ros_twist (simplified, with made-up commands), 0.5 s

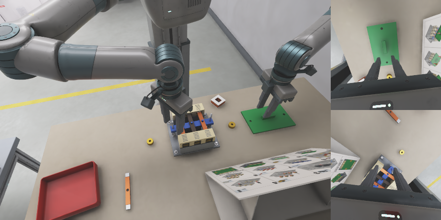R 515 -214 160, -1 -1 -100, -93 -36 1, 56. L 539 167 72, 0 0 -100, 99 -17 0, 39. Base. Camera 851 -314 676, -61 15 -78, 34 94 -9

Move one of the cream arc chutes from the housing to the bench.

right_twist: {linear: {x: 0.058, y: 0.118, z: -0.054}, angular: {x: -0.01, y: 0.00, z: -0.86}}
right_gripper: {position: 0.056}
left_twist: {linear: {x: 0.000, y: 0.001, z: 0.000}, angular: {x: 0.00, y: 0.00, z: 0.00}}
left_gripper: {position: 0.039}
cmd_vel: {linear: {x: 0.000, y: 0.000}, angular: {z: 0.000}}
